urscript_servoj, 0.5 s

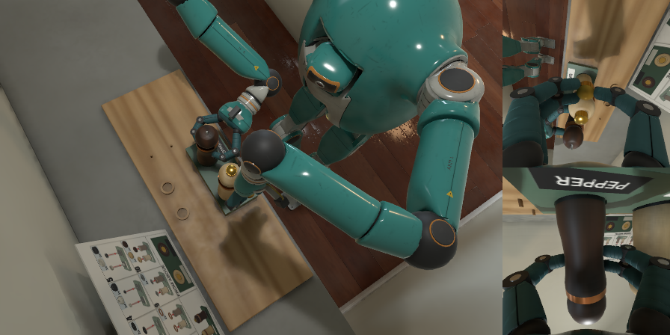R joints 95 34 -112 126 -8 -95 33, 476 -6 103, 93 25 -26, -25 97 0, 44, tips 0 -33 131, 12 28 130, -12 28 130. L joints 98 61 -68 104 -82 94 75, 461 163 197, 1 0 -100, 99 17 1, 17, tips 0 18 129, 12 -16 131, -12 -16 131. Torso joints 467. Base. Camera 647 326 1010, -25 -24 -94, -84 54 9
servoj([1.6583, 0.5884, -1.9550, 2.1948, -0.1336, -1.6627, 0.5799]) # right
rq_move(165) # right
set_thumb([0.000, -0.033, 0.131]) # right
set_index([0.012, 0.028, 0.130]) # right
set_middle([-0.012, 0.028, 0.130]) # right
servoj([1.7028, 1.0734, -1.1892, 1.8231, -1.4225, 1.6334, 1.3043]) # left
rq_move(222) # left
set_thumb([0.000, 0.018, 0.129]) # left
set_index([0.012, -0.016, 0.131]) # left
set_middle([-0.012, -0.016, 0.131]) # left
set_torso([0.467])
set_base([0.000, 0.000, 0.0000])

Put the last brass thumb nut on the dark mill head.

servoj([1.6588, 0.5892, -1.9549, 2.1958, -0.1333, -1.6623, 0.5793]) # right
rq_move(196) # right
set_thumb([0.000, -0.026, 0.129]) # right
set_index([0.012, 0.022, 0.128]) # right
set_middle([-0.012, 0.022, 0.128]) # right
servoj([1.8485, 0.7743, -1.1879, 1.6655, -1.3887, 1.6910, 1.4806]) # left
rq_move(252) # left
set_thumb([0.000, 0.013, 0.127]) # left
set_index([0.012, -0.012, 0.129]) # left
set_middle([-0.012, -0.012, 0.129]) # left
